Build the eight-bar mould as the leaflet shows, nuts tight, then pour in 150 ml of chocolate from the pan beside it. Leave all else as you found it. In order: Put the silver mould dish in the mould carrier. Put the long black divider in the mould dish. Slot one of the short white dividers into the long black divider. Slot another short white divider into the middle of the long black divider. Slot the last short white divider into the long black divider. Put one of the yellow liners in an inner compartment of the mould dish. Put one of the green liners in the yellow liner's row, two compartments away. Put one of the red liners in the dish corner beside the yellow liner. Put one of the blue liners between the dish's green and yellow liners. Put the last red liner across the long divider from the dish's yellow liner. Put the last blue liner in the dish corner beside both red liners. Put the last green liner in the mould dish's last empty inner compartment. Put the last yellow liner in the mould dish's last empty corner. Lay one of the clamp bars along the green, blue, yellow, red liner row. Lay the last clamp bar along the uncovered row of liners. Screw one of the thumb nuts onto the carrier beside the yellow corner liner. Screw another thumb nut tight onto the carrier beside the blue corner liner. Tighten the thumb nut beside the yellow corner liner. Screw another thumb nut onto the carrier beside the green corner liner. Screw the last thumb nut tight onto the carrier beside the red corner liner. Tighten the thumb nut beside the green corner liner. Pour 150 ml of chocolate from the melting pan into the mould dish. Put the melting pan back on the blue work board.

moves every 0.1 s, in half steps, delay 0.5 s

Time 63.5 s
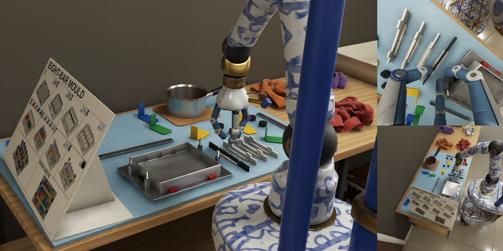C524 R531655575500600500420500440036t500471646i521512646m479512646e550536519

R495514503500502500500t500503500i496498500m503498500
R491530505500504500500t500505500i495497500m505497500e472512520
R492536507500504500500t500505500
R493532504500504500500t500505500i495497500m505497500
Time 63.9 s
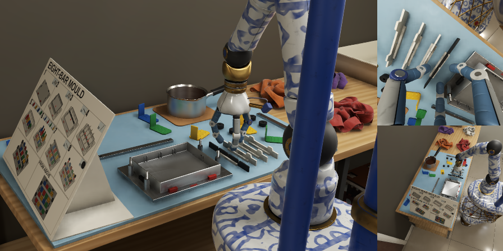C524 R532656575501600500420501440044t500470647i526515647m475515647e550536520

R497526502t500505500i495497500m505497500
R498520501t500505500i495497500m505497500
R498512501t500505500i495497500m505497500
R500506500t500505500i495497500m505497500
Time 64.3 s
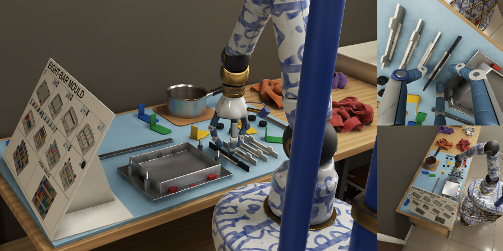C524 R530662576501600500419501442035t500474647i522513647m478513647e545538523

Rt500505500i495497500m505497500
R500502500t500505500i495497500m505497500
Rt500505500i494497499m501499499
Rt500505500i494496499
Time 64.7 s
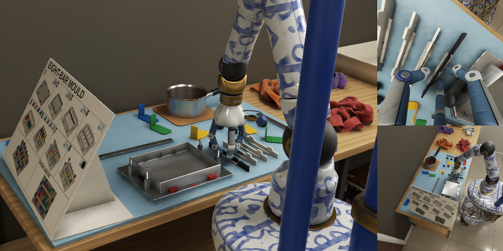C524 R530666577501600500418501443023t500480647i517509647m484510647e543540527

Rt500505500i494496499
Rt500506500i494495499
Rt500503500i494495499
R500498500t500503498i495495496m503498498
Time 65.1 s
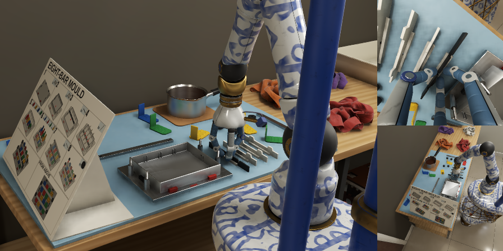C524 R530667577501600500418501443013t500486647i512508648m488508647e542540527

R500486500t500507496i490492493m508494496
R500468500500502500500t500511493i486489489m513492493
R493452495500514500500t500511494
R482442489500532500500t500511494i490491493
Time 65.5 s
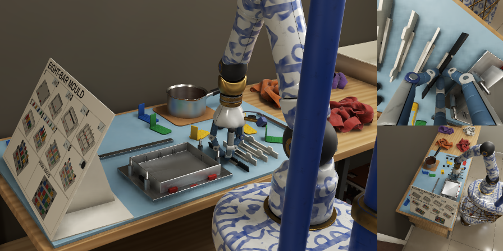C524 R530666577501600500418501443009t500489648i509508649m487508647e543540527

R466432480500554500500
R451426470502574499500
R437434462502584499500m508494495
R425446457502590499500
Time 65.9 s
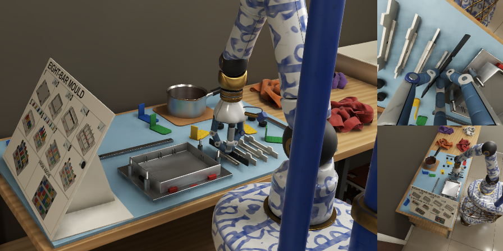C524 R529660576501600500416501446002t500490646i504505645m492505644e546538522

R418466452501588502500
R413486448501588502500
R417514450501586502500
R424538455503582501500
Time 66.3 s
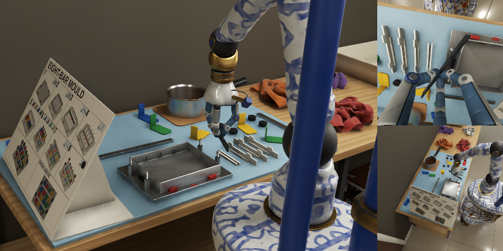C524 R519645570502600501400502495001t500491646i504505645m492505644e551535512

R446550469501564502500e442514498
R469552481501540502500i491491494
R488544491501520502500
R496534497
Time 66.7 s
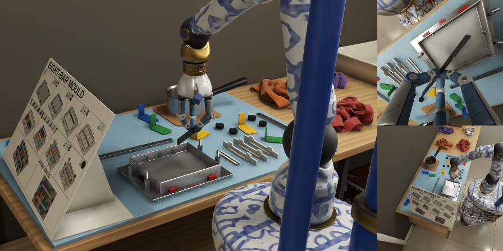C524 R501642560503600502418501558001t500491646i504505645m492505644e547535509

R500518500
hold
hold
hold
